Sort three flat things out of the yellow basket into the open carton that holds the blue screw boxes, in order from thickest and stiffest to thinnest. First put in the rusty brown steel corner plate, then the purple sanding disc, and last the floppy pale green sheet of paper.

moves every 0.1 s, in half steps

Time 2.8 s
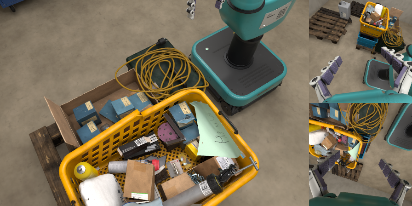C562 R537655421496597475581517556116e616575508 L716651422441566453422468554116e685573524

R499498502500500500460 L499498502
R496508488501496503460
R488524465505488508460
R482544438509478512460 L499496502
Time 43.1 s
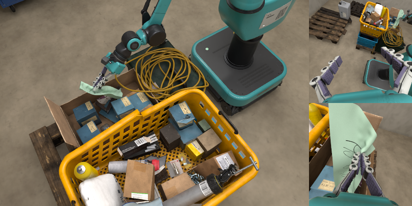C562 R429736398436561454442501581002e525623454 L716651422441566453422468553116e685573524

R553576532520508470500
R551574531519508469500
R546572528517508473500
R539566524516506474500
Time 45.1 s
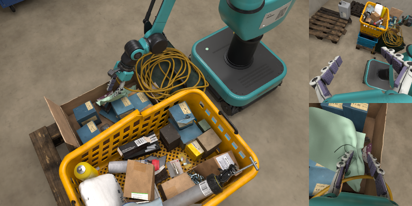C562 R442758405453584472448500585046e524630451 L716651422441566453422468553116e685573524

hold
hold
R502478504
R504460505
R508436507
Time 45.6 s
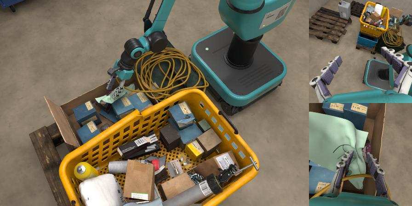C562 R442755405453584472448500585046e524628451 L716651422441566453422468553116e685573524

R511420509
R519404511
R527394517
R538388523
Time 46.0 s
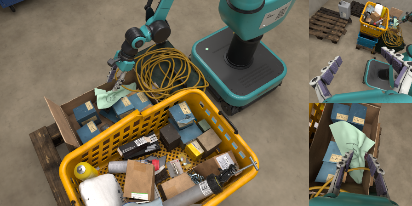C562 R445740407453584472448500585046e529615454 L716651422441566453422468553116e685573524

R550386530
R558390535
R567394540
R568402541
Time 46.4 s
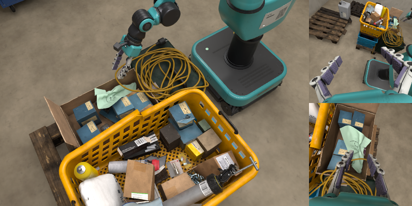C562 R455723412453584472448500585046e540599460 L716651422441566453422468553116e685573524

R568408541
R562420537
R550432533
R533454522
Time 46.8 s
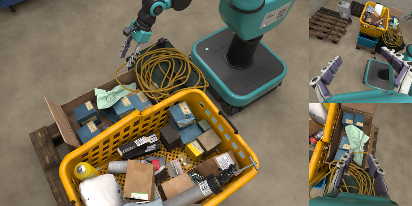C562 R464710418453584472448500585046e552587467 L716651422441566453422468553116e685573524

R518474513
hold
hold
hold
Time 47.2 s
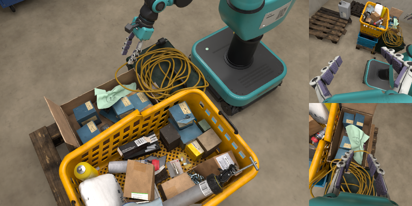C562 R465708419453584472448500585046e555585468 L716651422441566453422468553116e685573524

hold
hold
hold
hold
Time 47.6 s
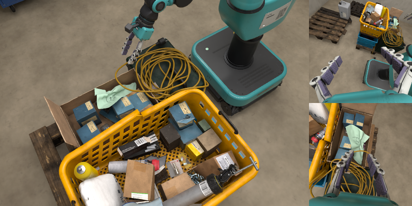C562 R465708419453584472448500585046e555585468 L716651422441566453422468553116e685573524

hold
hold
hold
hold
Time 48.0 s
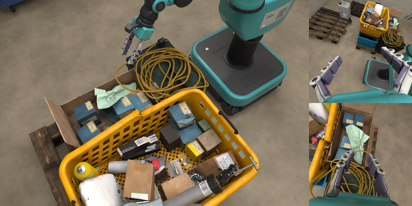C562 R465708419453584472448500585046e555585468 L716651422441566453422468553116e685573524

done
